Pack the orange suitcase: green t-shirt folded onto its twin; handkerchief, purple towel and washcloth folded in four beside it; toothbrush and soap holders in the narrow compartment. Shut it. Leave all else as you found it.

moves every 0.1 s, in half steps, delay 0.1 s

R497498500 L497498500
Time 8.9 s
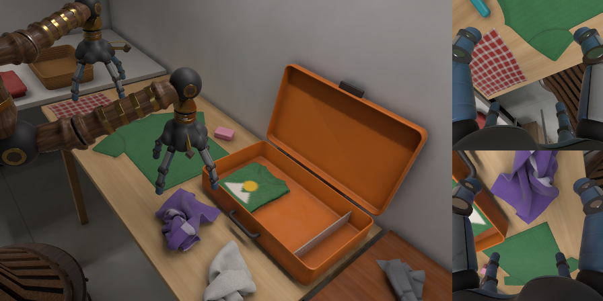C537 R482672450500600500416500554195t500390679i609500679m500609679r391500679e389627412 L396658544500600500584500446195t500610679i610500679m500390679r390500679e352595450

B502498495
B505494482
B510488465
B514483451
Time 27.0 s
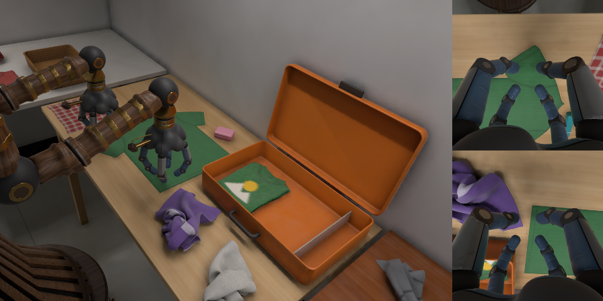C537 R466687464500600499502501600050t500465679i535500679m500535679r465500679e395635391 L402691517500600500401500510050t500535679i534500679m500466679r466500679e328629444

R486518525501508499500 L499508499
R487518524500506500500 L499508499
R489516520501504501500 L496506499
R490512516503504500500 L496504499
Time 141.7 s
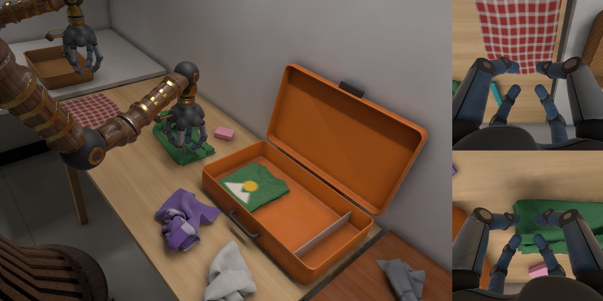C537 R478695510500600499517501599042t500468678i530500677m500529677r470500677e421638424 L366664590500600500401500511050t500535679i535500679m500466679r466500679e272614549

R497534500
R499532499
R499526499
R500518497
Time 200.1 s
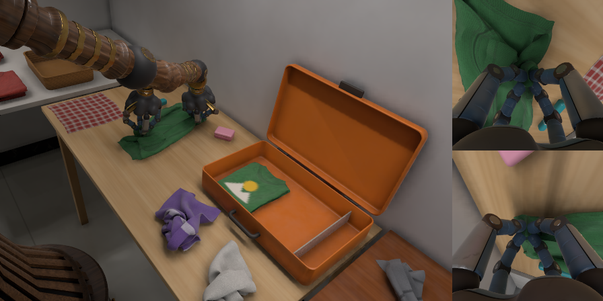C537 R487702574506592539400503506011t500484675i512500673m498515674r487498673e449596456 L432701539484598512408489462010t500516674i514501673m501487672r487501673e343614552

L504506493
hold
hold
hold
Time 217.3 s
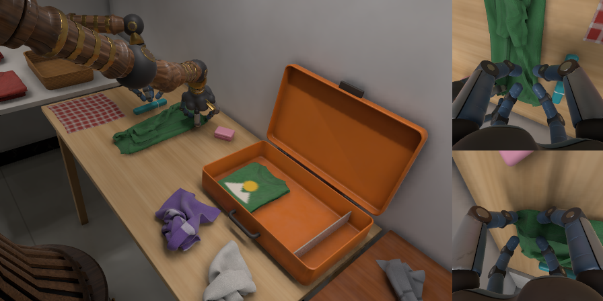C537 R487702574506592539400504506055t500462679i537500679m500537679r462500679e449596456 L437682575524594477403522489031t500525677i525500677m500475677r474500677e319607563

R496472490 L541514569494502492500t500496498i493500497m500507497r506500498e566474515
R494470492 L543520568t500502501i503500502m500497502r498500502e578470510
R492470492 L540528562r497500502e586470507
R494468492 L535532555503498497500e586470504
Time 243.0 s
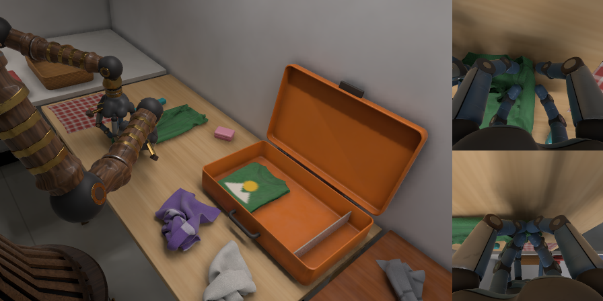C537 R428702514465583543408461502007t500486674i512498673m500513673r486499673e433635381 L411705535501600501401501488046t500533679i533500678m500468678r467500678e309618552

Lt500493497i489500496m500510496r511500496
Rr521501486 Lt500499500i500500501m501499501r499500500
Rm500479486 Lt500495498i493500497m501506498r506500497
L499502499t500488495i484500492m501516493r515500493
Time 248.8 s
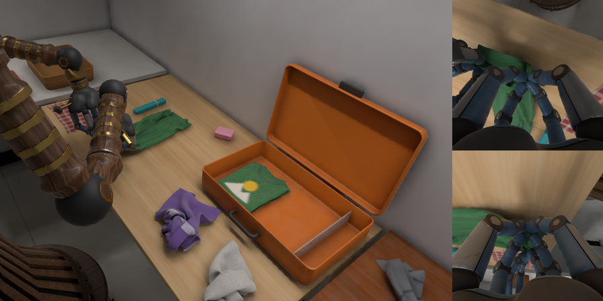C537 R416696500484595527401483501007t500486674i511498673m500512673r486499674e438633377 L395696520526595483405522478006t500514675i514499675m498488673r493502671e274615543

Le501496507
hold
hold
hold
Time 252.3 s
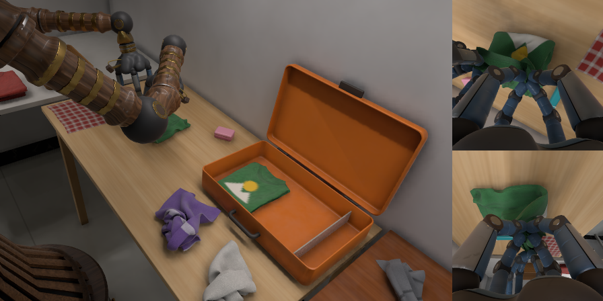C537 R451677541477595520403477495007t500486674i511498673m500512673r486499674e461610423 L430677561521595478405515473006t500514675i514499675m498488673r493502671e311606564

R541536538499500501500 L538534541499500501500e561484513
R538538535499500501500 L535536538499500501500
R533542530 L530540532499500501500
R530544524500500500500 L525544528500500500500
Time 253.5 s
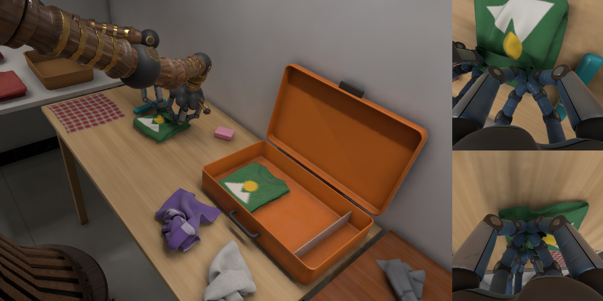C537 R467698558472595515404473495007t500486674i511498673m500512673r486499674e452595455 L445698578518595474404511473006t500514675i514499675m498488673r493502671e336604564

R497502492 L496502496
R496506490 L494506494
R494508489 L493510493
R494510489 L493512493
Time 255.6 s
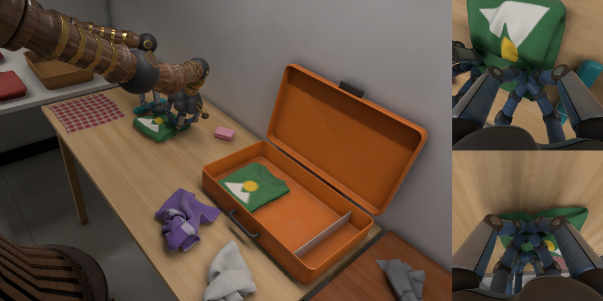C537 R466702556473595515404473495007t500486675i511498673m500513673r486499674e451597453 L443702577518595474404511473006t500514675i514499675m498488673r493502671e335605564

Rt500485504i518502506m500517505r485501505 Lt500515504i515501504m502482506r478498508
Rt500484504i519502506m500518505r483501505 Lt500516504i516501504m502480506r476498508
Rt500491503m500513504r484501505 Li515501504r485500505
Rt500498501i505501501m500505502r489501503 Lt500503501i507501502m500495502r495500502
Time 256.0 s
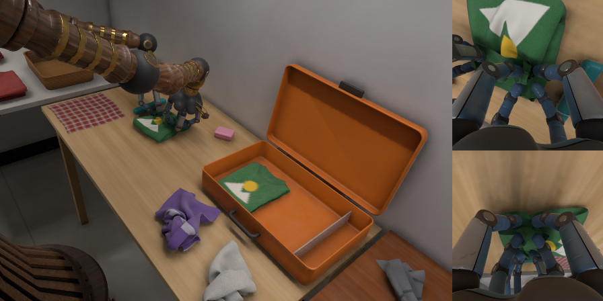C537 R466702556473595515404473495038t500470679i528500678m500528678r473500678e451597453 L443702577518595474404511473038t500529679i528499678m500472678r472500678e335605564

Rr498500501
R497496494r502500499 Lt500499500m500501500r501500500
Rr504500499
Li499500500
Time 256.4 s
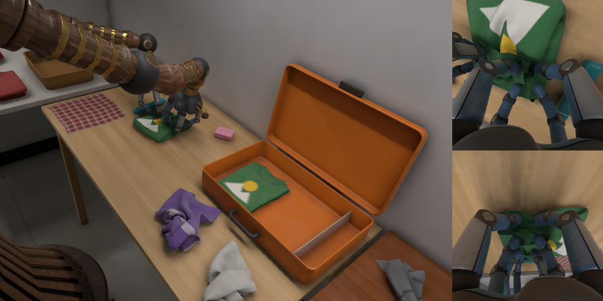C537 R466702556473595515404473495041t500470679i530500679m500530679r468500679e452597452 L443702577518595474404511473041t500530679i532500679m500469679r470500679e335605564

hold
hold
R503472492 L494472500i499500500
R507444487499500499500 L490446504501500501500
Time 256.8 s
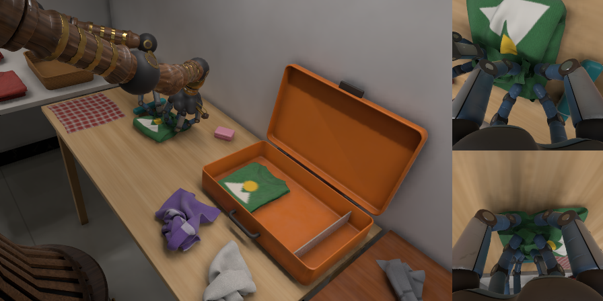C537 R466701556473595515404473495041t500470679i530500679m500530679r470500679e452598452 L443701576518595474404511473041t500530679i531500679m500470679r470500679e335605564

R510428476496500493500e541494465 L479428504506500506500
R507424465494500489500e545494458 L467424501510500510500e475470528
R501432453491500486500 L458432497513500510500e469472525
R494450452491500486500 L455450492516502510500e470480518
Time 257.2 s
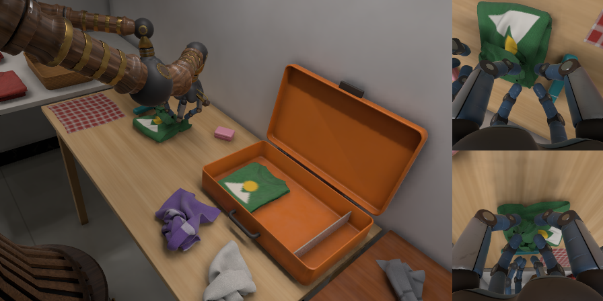C537 R468686550480597512402480496041t500470679i530500679m500530679r470500679e461599441 L438686578514597480404508473041t500530679i530500679m500470679r470500679e328601568

R494474469494500492500 L470474490e487488510
L492490494501500504500
R500500497
hold
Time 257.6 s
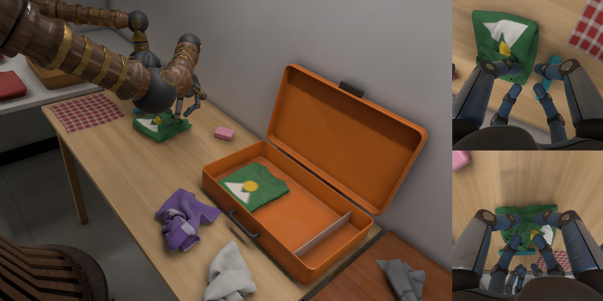C537 R467681545485598509401485497041t500470679i530500679m500530679r470500679e464600435 L432681577510598486404506474041t500530679i530500679m500470679r470500679e322598571

hold
hold
L497496494
hold
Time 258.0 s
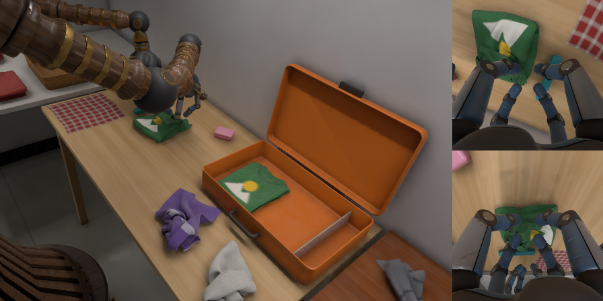C537 R467681545485598509401485497041t500470679i530500679m500530679r470500679e464600435 L432681577510598485404506474041t500530679i530500679m500470679r470500679e323598571

hold
hold
R501498487t500495500i505500500m500505500r495500500 L499498476t500505500i505500500m500495500r495500500
R501498476t500493500i507500500m500507500r492500500 L497498452t500511500i510500500m500490500r489500500
R501500462500498497500 L497498432t500515500i515500500m500485500r484500500
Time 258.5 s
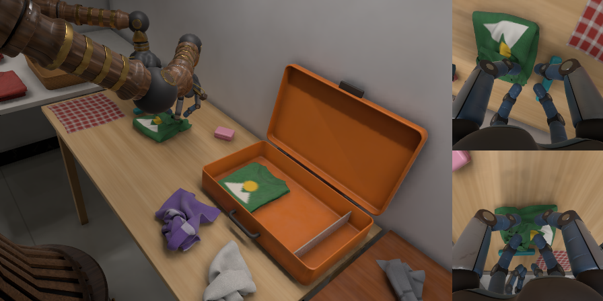C537 R467681544485598509401485497042t500469679i531500679m500531679r470500679e465600434 L432681575510598485404506474043t500531679i531500679m500469679r469500679e322599570

R500500452 L500496421503500500500t500512500i513500500m500487500r487500500
R501500448 L504500419511506497500e504514490
R503500443500500497500 L507502428521512496500
R501502442 L508508435528514494500
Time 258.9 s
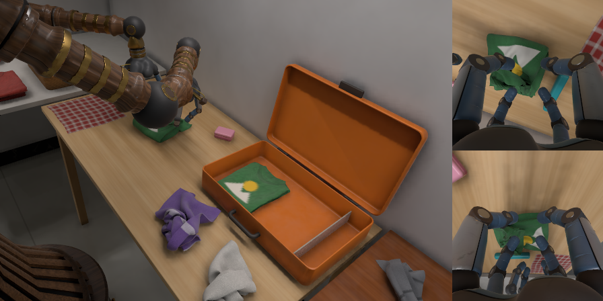C537 R468681535486599509401487496054t500463679i537500679m500537679r463500679e466605424 L432681560511599489403508476073t500546679i546500679m500454679r454500679e320603567

R503502443500498497500 L510512439530514496500
R501502448 L510516450528514494500
R503500452499498499500 L510518462525514494500
R501502462 L508516475521510496500
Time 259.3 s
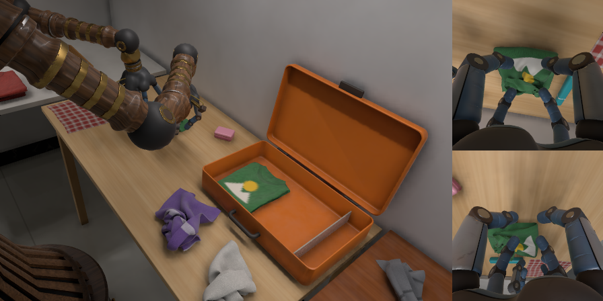C537 R469682523489599510401489496054t500463679i537500679m500537679r462500679e466610412 L435684548515598510402516489075t500547679i547500679m500453679r453500679e323605566

R501500473499500499500 L506510486516506499500
R500500486 L503504492507504499500
hold
hold
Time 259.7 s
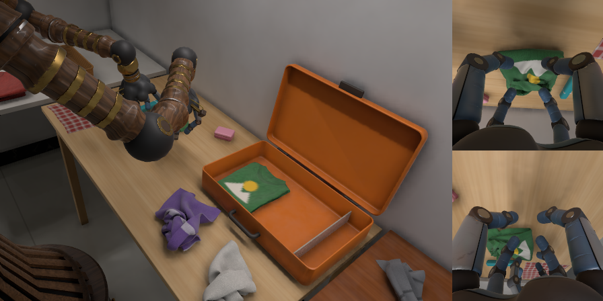C537 R469682517490599509401490495054t500463679i537500679m500537679r462500679e466612406 L436687544518596520402519497075t500547679i547500679m500453679r453500679e326606564

hold
hold
hold
L500500500
R500500500
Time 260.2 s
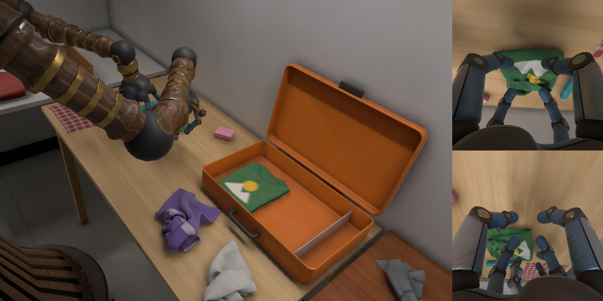C537 R469682517490599509401490495054t500463679i537500679m500537679r462500679e466612407 L436687544518596520402519497075t500547679i547500679m500453679r453500679e326606564

hold
hold
hold
L500506500
L503516503e511498500
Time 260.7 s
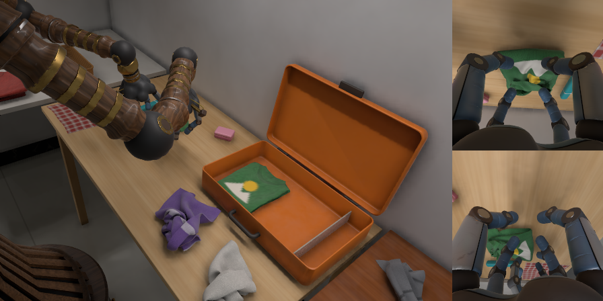C537 R469682517490599509401490495054t500463679i537500679m500537679r462500679e466612407 L436687545518596520402519497075t500547679i547500679m500453679r453500679e326606564

L506522506
L507526507
L508526511
L514524517
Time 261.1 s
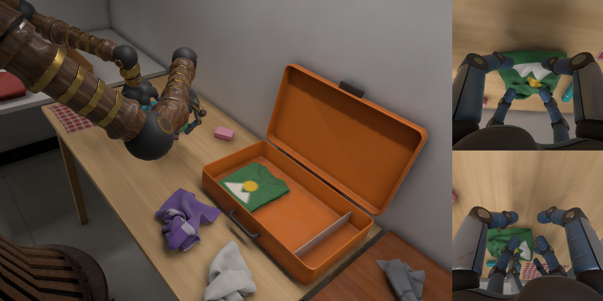C537 R469682517490599509401490495054t500463679i537500679m500537679r462500679e466612407 L438692546518596520402519497075t500547679i547500679m500453679r453500679e327607564

L518516521
L524510524
L528506531
L531504534
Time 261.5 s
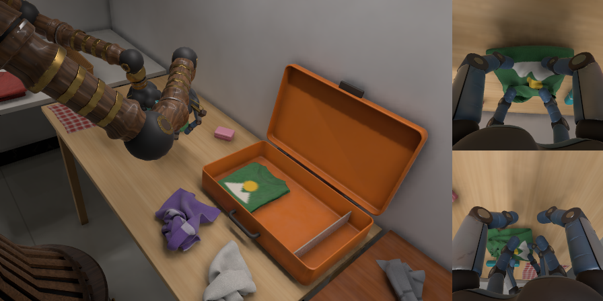C537 R469682517490599509401490495054t500463679i537500679m500537679r462500679e466612407 L442696551518596520402519497075t500547679i547500679m500453679r453500679e331607563

L533502535e535486504
L533500535e537484506
L533500535
L531500534
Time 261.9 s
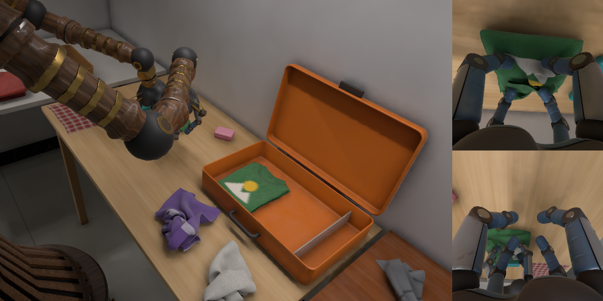C537 R469682517490599509401490495054t500463679i537500679m500537679r462500679e466612407 L450698559518596520402519497075t500547679i547500679m500453679r453500679e337604564

L531496534
L530494535
L531494534t500500499
L530496532
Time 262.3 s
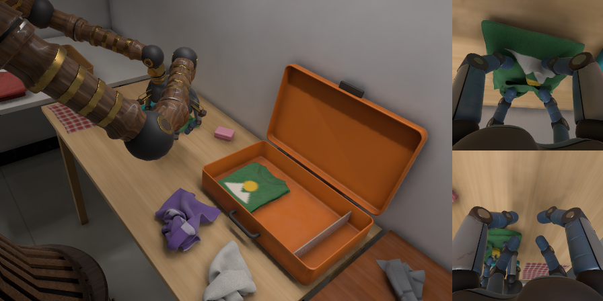C537 R469682517490599509401490495054t500463679i537500679m500537679r462500679e466612407 L457698568518596520402519497075t500547679i547500679m500453679r453500679e344602564

L530496532e540482500
L530496532e541480499
L533498535e542484494
L531502534
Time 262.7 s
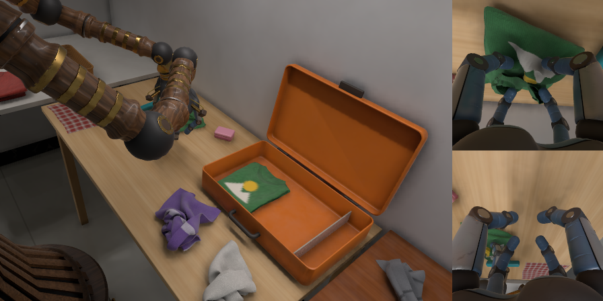C537 R469682517490599509401490495054t500463679i537500679m500537679r462500679e466612407 L464697575518596520402519497075t500547678i547500679m500453679r453500679e351598564

L530500532
L527496532t500500501
L525486528
L521474524
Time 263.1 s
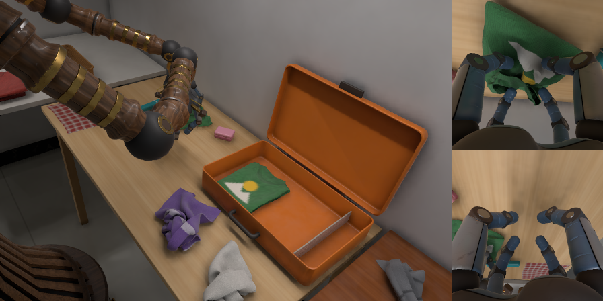C537 R469682517490599509401490495054t500463679i537500679m500537679r462500679e466612407 L471698583518596519402519497075t500547679i547500679m500453679r453500679e360596562

L510466513
L501462501
L497458497e501482513
L496456496e500480514
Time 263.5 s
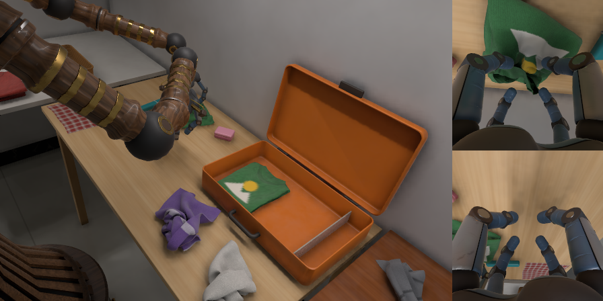C537 R469682517490599509401490495054t500463679i537500679m500537679r462500679e466612407 L474691587518596520402519497075t500547679i547500679m500453679r453500679e361593563

L496460496
L496464493
L496470493
L496476496
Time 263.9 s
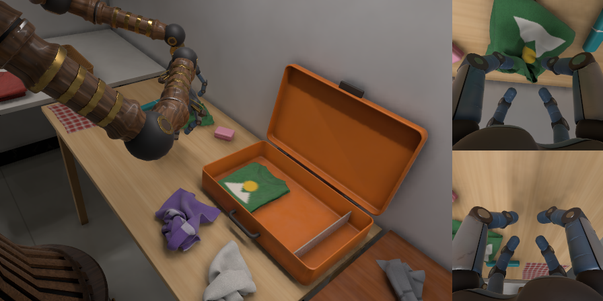C537 R469682517490599509401490495054t500463679i537500679m500537679r462500679e466612407 L474683586518596520402519497075t500547679i547500679m500453679r453500679e359589567

L497486497
hold
hold
hold
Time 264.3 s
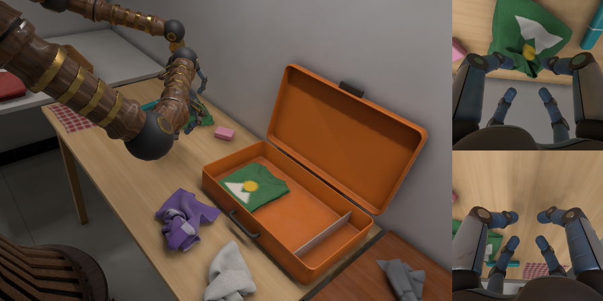C537 R469682517490599509401490495054t500463679i537500679m500537679r462500679e466612407 L473680586518596520402519497075t500547679i547500679m500453679r453500679e358588568

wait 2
R494498514 L484498501t500496500i496500500m500503500r503500500
R492498534 L470500507t500494500i494500500m500505500r505500500
R486500551 L458502511t500494500i494500500m500505500r505500500
R483500565 L448502513t500494500i494500500m500505500r505500500e460504514
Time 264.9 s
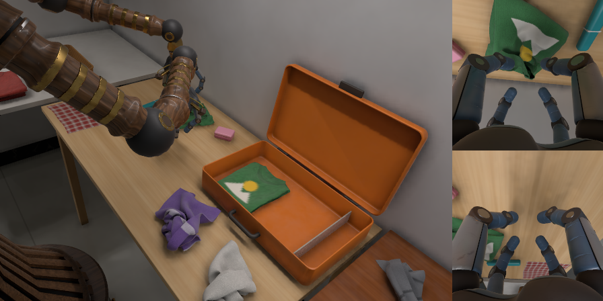C537 R468682521490599509401490495054t500463679i537500679m500537679r462500679e466611411 L470680586518596520402519497069t500544679i544500679m500455679r455500679e355589569

R482500575 L445504513t500495500i495500500m500505500r505500500
R483500579 L446506511t500497499i496500499m500504499r503500499
R485502572 L458506506497508503500t500492497i489500496m500511496r511500496
R489502562503502497500 L469506500494518503500t500499500i499500500m500502500r502500500
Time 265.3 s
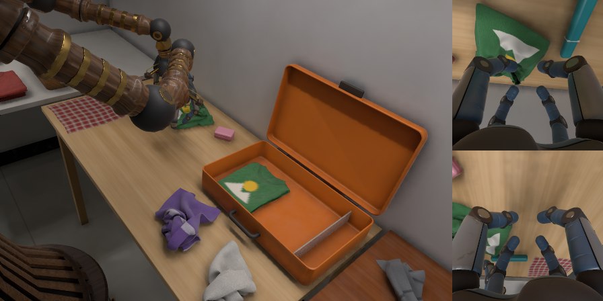C537 R465683538489599508401490495054t500463679i537500679m500537679r462500679e464605428 L459681590519596520402520497057t500538679i538500679m500461679r461500679e343591572

R493504547504512496500 L477508497494522503500t500501501
R496504535506524492500 L479510496492522503500
R497506528506528489500e487494524 L480510497492522503500
R496508527506528489500 L483510497492524503500t500501500
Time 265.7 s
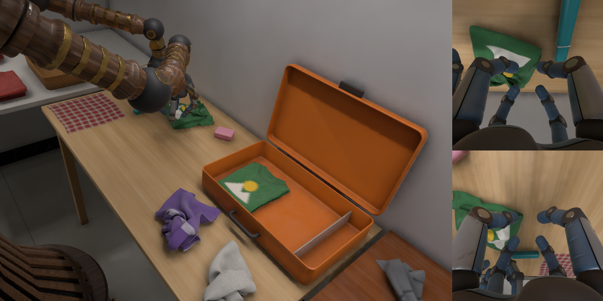C537 R463684550493599510400493504054t500463679i537500679m500537679r462500679e460602439 L453684590519597512402518512053t500536679i536500679m500464679r464500679e338591573

R497508523504528487500 L486512494492524503500
R497510517503526489500 L490512496493522501500e508492503
R499510510504524490500 L492510497494518503500
R499508504504520493500 L494506497496514501500
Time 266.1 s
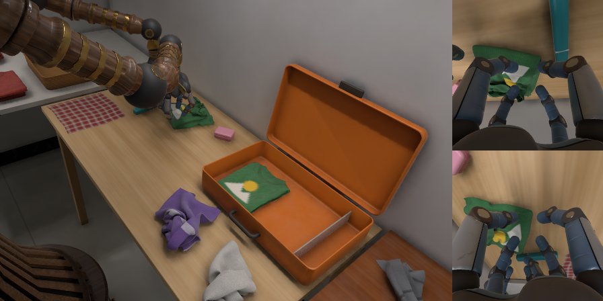C537 R463687556504599512403501525054t500463679i537500679m500537679r462500679e457601443 L450687589519598503406517528054t500537679i537500679m500463679r463500679e336590574

R500506500503514494500 L497506494496512501500
R499502499503510494500 L499504496496508501500
R497500497501506496500 L500500497499504501500
hold
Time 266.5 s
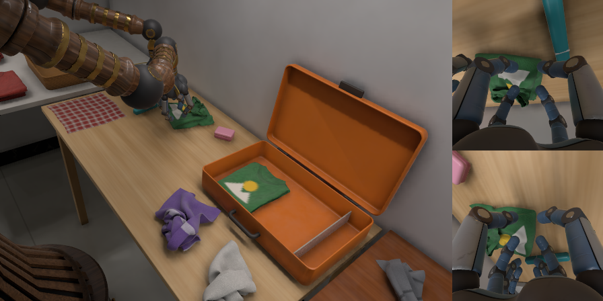C537 R463689557510599514407505537054t500463679i537500679m500537679r462500679e455603443 L449689589518598498408517536054t500537679i537500679m500463679r463500679e337590574

R500498497
hold
R500500497 L500500497
R500508500 L500508497
R500520500 L501520499
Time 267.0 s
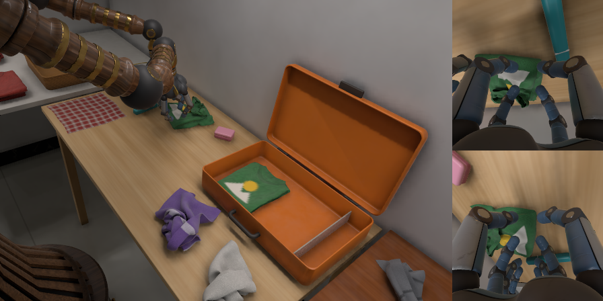C537 R463689557511598513408505538054t500463679i537500679m500537679r462500679e455603444 L449689589517599498408517537054t500537679i537500679m500463679r463500679e338590574

R500530503 L501530501500502500500
R501540504500502500500 L501538504
R501542504 L501542504
R499540504 L503542503501502499500
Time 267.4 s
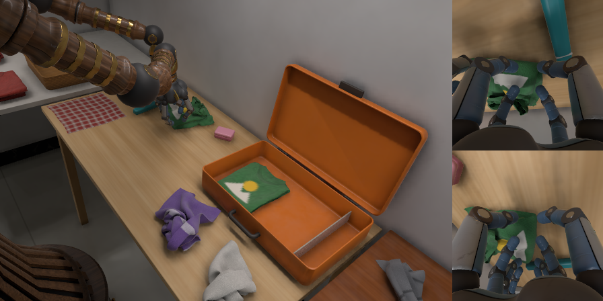C537 R464696558511599513408505538054t500463679i537500679m500537679r462500679e451603447 L450696590517599497409517537054t500537679i537500679m500463679r463500679e340593572

R499532501503502500500 L501532501
R500522500 L500522500
R499510499 L500510497
hold
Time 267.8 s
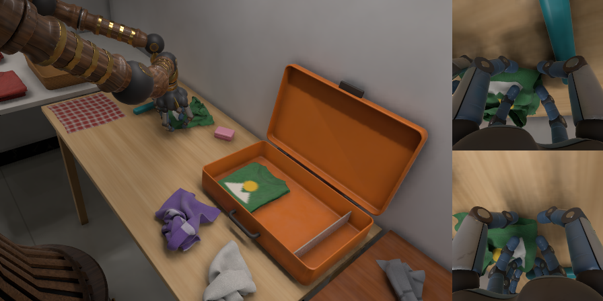C537 R464704559511598513408505539054t500463679i537500679m500537679r462500679e448603450 L450704591517598497409517538054t500537679i537500679m500463679r463500679e343596569

hold
L499498499m500499500
R500498497
R500500497 L500500497
R500502497 L500504497
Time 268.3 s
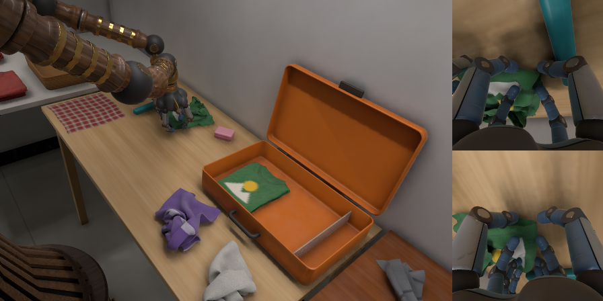C537 R464704560511598514408505539054t500463679i537500679m500537679r462500679e447603450 L450704591518598498409517538055t500537679i537500679m500463679r463500679e344596568

R500504497 L500504497
R500504497 L500504497
Lm500499501
hold
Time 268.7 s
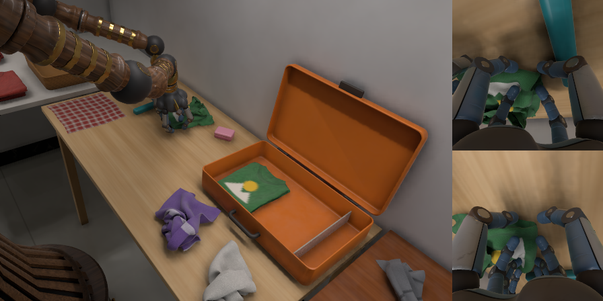C537 R464705560511598514408505539054t500463679i537500679m500537679r463500679e447603451 L451705591517598498409517538054t500537679i537500679m500463678r463500679e344596568

R500502497
Ri501499500
Ri502499501r500499500 L501504496t500501501
R500502497
Lt500502501
Rt500503500i499499501m500497500r503500500 Lt500498501i497500500m500503500r502500500
Rt500503499i499500500m500496498r503500499 L500502497t500498500i496500499m500504499r504500499
R501504499t500507497i492500497m500489496r509500497 Lt500493497i488500496m500512496r511500496
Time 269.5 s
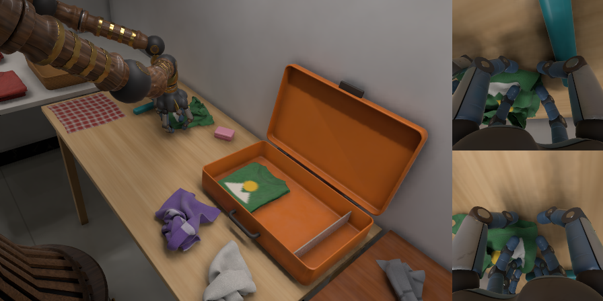C537 R464705560511598514408505539053t500464679i536500678m500537679r463500679e447603451 L451705591517599498409516538054t500536679i536500679m500463679r463500679e345596568

Rt500511495i486500494m500484493r515500494 L501504496t500488494i482500492m500518492r518500492
R499500496t500511495i485500494m500484493r516500493 Lt500499501i500500501m500500501r500500501
Rt500514493i480500490m500479489r521500489 Lt500502502i502500502m500498502r497500502
R499498496t500513494i481500491m500481490r519500490 L499498499t500496499i493500497m500507497r506500498
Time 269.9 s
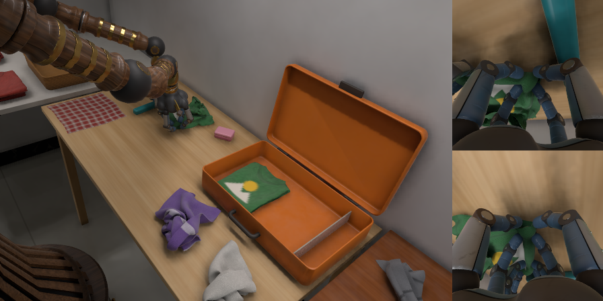C537 R464706560511598514408505539028t500475675i524500673m500522673r476500674e446603451 L451706591517598498409517538032t500527675i524500675m500475675r476500674e345597568

R500500497t500508497i489500495m500488495r512501494 L499502499t500486493i478500488m500521489r521500489
R500502497t500501501i499500501m499496500r505501499 Lt500489495i483500492m499517492r517500492
Rt500498503i504500504m499501503r500501502 L499500499t500497499i494500498m499507498r506500498
Rt500496503i507500505m499504503r497501503 L499502499t500504503i501498502m500500502r497500503
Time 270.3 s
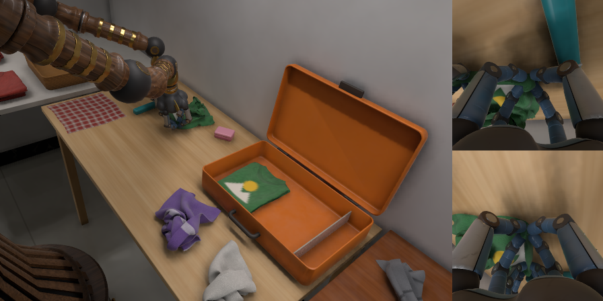C537 R464707560511598514408505539011t500483672i512500669m501513670r484499671e446603451 L451706591518598497409517538016t500518672i516502671m500483672r485500670e345597567

R500500497t500496503i508500505m499505503r496501503 L499504499t500506504i503498503m500497503r494500504
R500502497t500496503i507500504m499506503r495501503 Lt500505503i504498503m500496503r493500504
R500502497t500496502i506500503m500506503r495500503 L500502497t500504503i504499503m500495503r494500504
R500502497t500497502i505500503m500505503r494500503 L500504497t500505503i504499502m500495503r495500503
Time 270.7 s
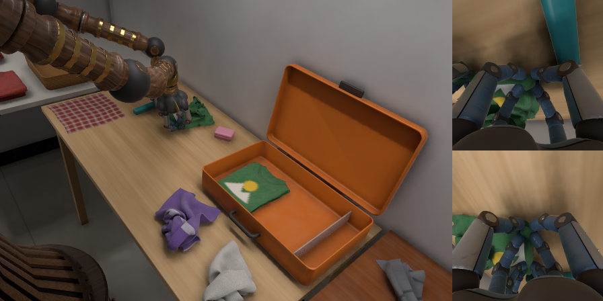C537 R464707560511598514408505539021t500478676i520500675m500519674r481500674e446603452 L451707591518598498409517538022t500522675i519501675m500481674r480500674e345597567

Ri505500503m500504503 Li504499502m500495503r496500502
R499504499t500498501i506500503m500503502r494500503
Lm500495503r497500502
Rt500499501r495500503 Lt500505503i502500501
